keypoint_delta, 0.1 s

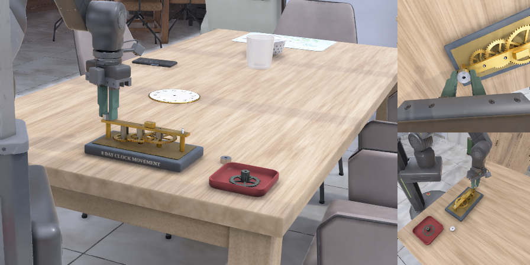R -198 452 1507, 0 100 0, 74 0 -67, 25. Base. Camera 1301, 1 31 95, 100 -4 0

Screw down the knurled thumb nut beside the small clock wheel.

R500500500519500507480500494 B500500500
